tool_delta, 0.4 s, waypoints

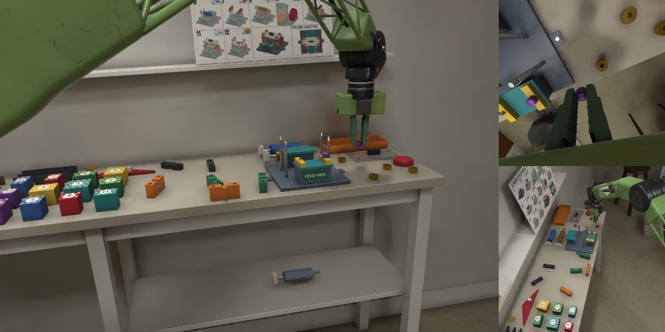R 270 286 975, 0 100 0, 100 0 -2, 14. Base. Camera 382, -2 32 95, 100 5 0

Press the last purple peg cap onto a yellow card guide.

R486387496500500484486
